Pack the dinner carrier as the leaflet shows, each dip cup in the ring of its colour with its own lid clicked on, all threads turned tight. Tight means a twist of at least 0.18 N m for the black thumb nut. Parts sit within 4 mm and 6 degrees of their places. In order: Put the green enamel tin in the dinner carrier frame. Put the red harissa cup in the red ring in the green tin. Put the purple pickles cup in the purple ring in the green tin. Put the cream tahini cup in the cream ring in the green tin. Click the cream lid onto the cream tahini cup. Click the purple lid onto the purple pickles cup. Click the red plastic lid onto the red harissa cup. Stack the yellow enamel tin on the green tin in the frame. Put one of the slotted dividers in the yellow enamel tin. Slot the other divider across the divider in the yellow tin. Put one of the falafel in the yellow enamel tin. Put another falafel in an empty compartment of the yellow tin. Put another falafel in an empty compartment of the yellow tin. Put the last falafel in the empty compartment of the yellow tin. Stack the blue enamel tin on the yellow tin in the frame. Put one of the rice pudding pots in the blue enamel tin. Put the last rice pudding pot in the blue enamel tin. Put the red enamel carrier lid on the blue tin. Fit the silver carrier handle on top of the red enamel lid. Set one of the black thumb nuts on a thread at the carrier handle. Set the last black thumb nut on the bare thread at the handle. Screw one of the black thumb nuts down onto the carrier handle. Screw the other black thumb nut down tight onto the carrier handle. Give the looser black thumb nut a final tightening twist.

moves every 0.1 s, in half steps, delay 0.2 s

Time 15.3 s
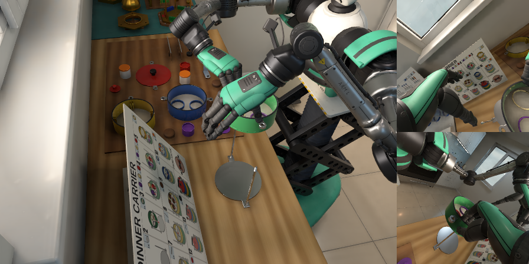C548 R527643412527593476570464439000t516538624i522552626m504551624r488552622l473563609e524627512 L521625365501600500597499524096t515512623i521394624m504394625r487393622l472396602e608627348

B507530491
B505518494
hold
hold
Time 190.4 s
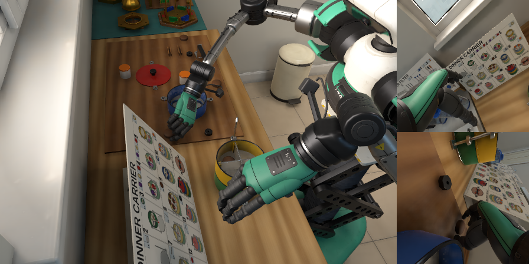C548 R483696425436576488517499402029t515517624i515578625m506544574r490540566l478539559e553635522 L529624323501600499598499519096t515512623i521394624m504394625r487393622l472396602e616625300

Rt500504500i500495500
Rt500503500i500495500
Rt500503500i500495500
Ri501497499
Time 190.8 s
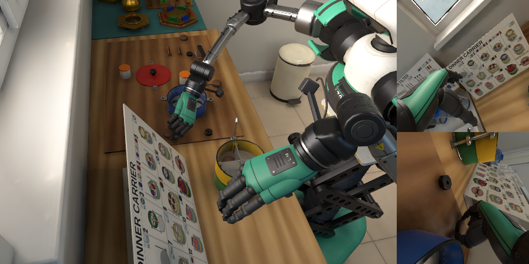C548 R483696425436576488517499402021t515522624i515572625m506544574r490540566l478539559e553635522 L529624323501600499598499519096t515512623i521394624m504394625r487393622l472396602e616625300

Rt500505499i501495499m500500497r500500497l501501498
Rt500506499
Rt500508498i500493499m500500497r500500497l501500497
Rt501507499m500500497r500500497l500500498
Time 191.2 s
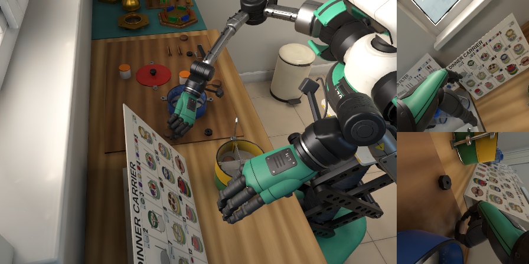C548 R483696425436576488517499402019t515523625i515571625m506544574r490540566l478539559e553635522 L529624323501600499598499519096t515512623i521394624m504394625r487393622l472396602e616625300

Rm500500497l500500498
Ri501493499m500500497r500500497l500500498
R500496500t501507499m500500497l500501498
R500476500m500500497r500501498l500501498
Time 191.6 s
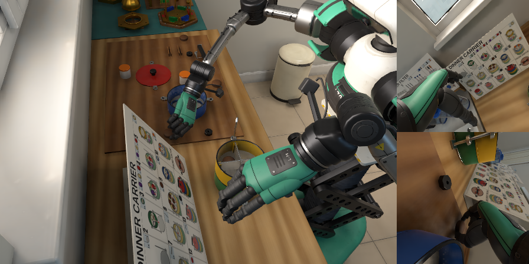C548 R483696425436576488517499402018t515524624i515570625m507544569r490540561l479540556e553635522 L529624323501600499598499519096t515512623i521394624m504394625r487393622l472396602e616625300

R504452498
R515430483502494494500
R528422466505486486500m500501499r500501499l500501499
R540422450508478479500e479464472
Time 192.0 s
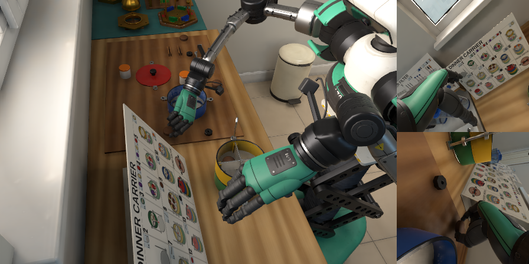C548 R483693425436576488517499402018t515524624i515570625m507544566r490541559l478541554e553634523 L529624323501600499598499519096t515512623i521394624m504394625r487393622l472396602e616625300

R547430440509474474500
R550434435510472473500
R550438435510472473500
R550444435512474474500
